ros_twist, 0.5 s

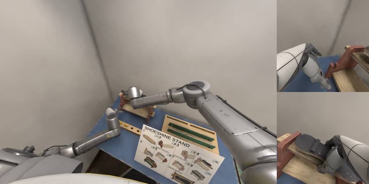R 652 151 179, 3 14 -99, 97 -23 0, 52, tips 13 16 134, 25 84 135, 6 84 135, -12 85 131. L 557 300 118, 69 -19 -70, -25 -97 1, 73, tips 9 10 133, 16 -112 134, 7 -47 81, -11 -44 72. Base. Camera 136 19 803, 69 14 -71, 20 -98 0

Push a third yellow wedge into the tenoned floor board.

right_twist: {linear: {x: 0.001, y: 0.000, z: 0.000}, angular: {x: 0.00, y: 0.00, z: 0.00}}
right_gripper: {position: 0.037}
right_thumb: {thumb_x: 0.000, thumb_y: 0.000, thumb_z: 0.000}
right_index: {index_x: 0.000, index_y: 0.000, index_z: 0.000}
right_middle: {middle_x: 0.000, middle_y: 0.000, middle_z: 0.000}
right_ring: {ring_x: 0.000, ring_y: 0.000, ring_z: 0.000}
left_twist: {linear: {x: -0.134, y: -0.067, z: -0.002}, angular: {x: 0.11, y: 0.34, z: 0.06}}
left_gripper: {position: 0.046}
left_thumb: {thumb_x: 0.004, thumb_y: -0.033, thumb_z: 0.002}
left_index: {index_x: 0.000, index_y: 0.035, index_z: 0.002}
left_middle: {middle_x: 0.000, middle_y: -0.001, middle_z: -0.002}
left_ring: {ring_x: 0.000, ring_y: 0.000, ring_z: 0.000}
cmd_vel: {linear: {x: 0.000, y: 0.000}, angular: {z: 0.000}}
